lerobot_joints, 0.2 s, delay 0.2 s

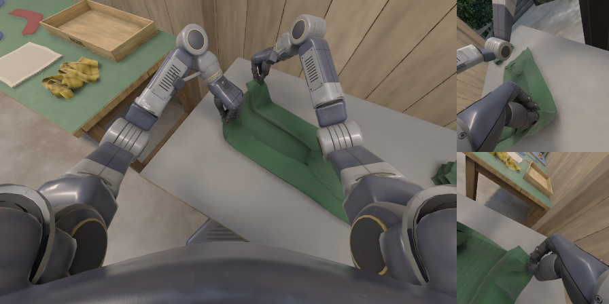R joints 15 62 -32 58 49 -80 -29, 659 -115 112, 0 0 -100, 70 72 0, 0, tips 15 39 125, 21 52 126, 6 51 126, -13 47 122, -27 49 109. L joints 9 61 -46 69 82 -105 -72, 467 3 111, -1 -1 -100, 53 85 -1, 0, tips 15 -39 125, 21 -50 126, 3 -48 124, -13 -47 122, -28 -49 109. Torso joints 527. Base. Head 0 62. Camera 100 0 569, 47 0 -88, 0 -100 0
{"right_j1.pos": 14.6, "right_j2.pos": 61.9, "right_j3.pos": -32.0, "right_j4.pos": 57.8, "right_j5.pos": 48.9, "right_j6.pos": -79.8, "right_j7.pos": -29.5, "right_grip.pos": 0, "right_thumb_x.pos": 14.9, "right_thumb_y.pos": 38.8, "right_thumb_z.pos": 124.9, "right_index_x.pos": 21.1, "right_index_y.pos": 51.9, "right_index_z.pos": 126.1, "right_middle_x.pos": 6.2, "right_middle_y.pos": 51.1, "right_middle_z.pos": 125.7, "right_ring_x.pos": -12.7, "right_ring_y.pos": 46.7, "right_ring_z.pos": 121.5, "right_little_x.pos": -27.1, "right_little_y.pos": 49.1, "right_little_z.pos": 109.4, "left_j1.pos": 9.5, "left_j2.pos": 60.9, "left_j3.pos": -45.8, "left_j4.pos": 68.5, "left_j5.pos": 81.7, "left_j6.pos": -105.2, "left_j7.pos": -72.2, "left_grip.pos": 0, "left_thumb_x.pos": 15.2, "left_thumb_y.pos": -38.8, "left_thumb_z.pos": 125.1, "left_index_x.pos": 21.3, "left_index_y.pos": -50.2, "left_index_z.pos": 125.6, "left_middle_x.pos": 2.9, "left_middle_y.pos": -48.2, "left_middle_z.pos": 124.3, "left_ring_x.pos": -12.5, "left_ring_y.pos": -47.4, "left_ring_z.pos": 121.8, "left_little_x.pos": -27.9, "left_little_y.pos": -48.9, "left_little_z.pos": 108.7, "t1.pos": 526.8, "forward.pos": 0.0, "left.pos": 0.0, "turn_left.pos": 0.0, "pan.pos": 0.1, "tilt.pos": 62.0}

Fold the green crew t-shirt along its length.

{"right_j1.pos": 19.7, "right_j2.pos": 62.2, "right_j3.pos": -30.5, "right_j4.pos": 66.2, "right_j5.pos": 50.5, "right_j6.pos": -87.9, "right_j7.pos": -28.0, "right_grip.pos": 1, "right_thumb_x.pos": 19.9, "right_thumb_y.pos": 77.6, "right_thumb_z.pos": 103.6, "right_index_x.pos": 18.8, "right_index_y.pos": 28.6, "right_index_z.pos": 114.7, "right_middle_x.pos": 5.1, "right_middle_y.pos": 39.9, "right_middle_z.pos": 119.4, "right_ring_x.pos": -12.6, "right_ring_y.pos": 47.4, "right_ring_z.pos": 121.9, "right_little_x.pos": -27.1, "right_little_y.pos": 49.1, "right_little_z.pos": 109.4, "left_j1.pos": 7.8, "left_j2.pos": 62.5, "left_j3.pos": -45.1, "left_j4.pos": 73.5, "left_j5.pos": 87.1, "left_j6.pos": -103.9, "left_j7.pos": -63.4, "left_grip.pos": 0, "left_thumb_x.pos": 20.2, "left_thumb_y.pos": -78.5, "left_thumb_z.pos": 103.3, "left_index_x.pos": 18.4, "left_index_y.pos": -27.0, "left_index_z.pos": 114.6, "left_middle_x.pos": 4.7, "left_middle_y.pos": -39.9, "left_middle_z.pos": 119.8, "left_ring_x.pos": -12.5, "left_ring_y.pos": -47.4, "left_ring_z.pos": 121.8, "left_little_x.pos": -27.8, "left_little_y.pos": -48.9, "left_little_z.pos": 108.7, "t1.pos": 527.7, "forward.pos": 0.0, "left.pos": 0.0, "turn_left.pos": 0.0, "pan.pos": 0.1, "tilt.pos": 61.9}
